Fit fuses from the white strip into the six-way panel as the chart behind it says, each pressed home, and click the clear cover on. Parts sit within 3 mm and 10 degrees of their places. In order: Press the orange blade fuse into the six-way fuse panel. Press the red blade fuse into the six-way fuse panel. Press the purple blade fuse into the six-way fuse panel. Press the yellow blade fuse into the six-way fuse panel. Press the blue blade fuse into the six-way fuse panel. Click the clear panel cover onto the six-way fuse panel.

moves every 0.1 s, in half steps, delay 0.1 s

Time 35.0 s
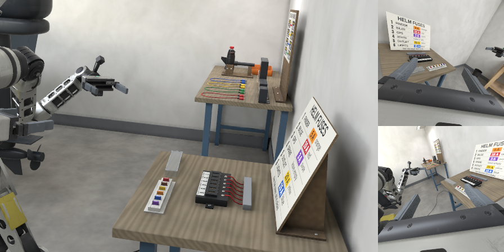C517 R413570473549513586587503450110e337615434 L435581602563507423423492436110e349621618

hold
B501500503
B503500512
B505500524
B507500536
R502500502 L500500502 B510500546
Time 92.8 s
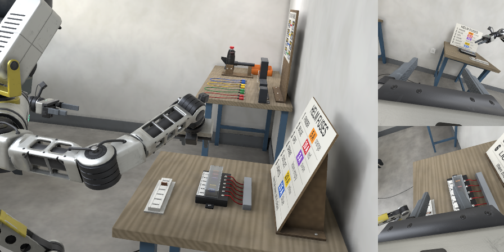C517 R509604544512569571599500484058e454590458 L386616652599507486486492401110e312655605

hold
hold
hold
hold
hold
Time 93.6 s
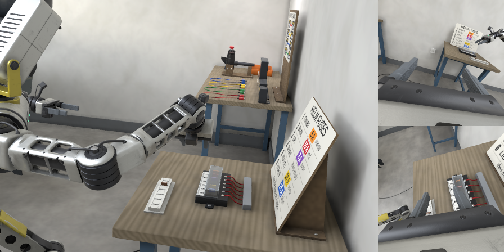C517 R509604544511569571599500485058e454591458 L386616652599507486486492401110e312655605

done
